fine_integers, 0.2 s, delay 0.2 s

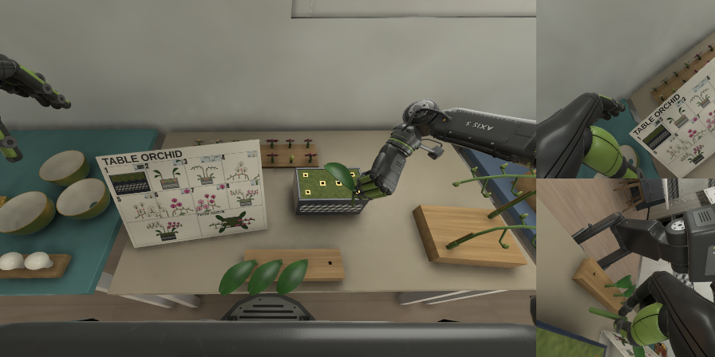R 397 -232 199, 7 56 -83, -98 17 4, 0, tips 16 36 124, 16 55 125, 7 45 64, -10 42 57, -22 41 51. L 355 353 459, 0 0 -100, -100 0 0, 96, tips 15 12 123, 21 -106 124, 4 -106 125, -13 -107 122, -28 -104 102. Base. Head 0 54. Camera 95 1 683, 58 0 -81, 0 -100 0
39738,-23156,19871,-16940,20440,5594,0,1617,3647,12401,1627,5476,12532,682,4454,6376,-1012,4236,5692,-2165,4117,5128,35476,35336,45947,22196,-22197,0,9600,1504,1197,12309,2111,-10565,12424,397,-10618,12530,-1255,-10691,12154,-2815,-10436,10223,0,0,0,20,9481

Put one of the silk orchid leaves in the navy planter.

43748,-24721,20362,-10400,23062,4100,58,1719,4245,12201,1727,4776,12332,680,4458,6416,-1041,4287,5656,-2165,4117,5228,35479,35341,45943,22187,-22188,8,9600,1502,1196,12309,2111,-10565,12424,397,-10618,12530,-1256,-10691,12154,-2816,-10436,10223,-3,7,3,22,9482
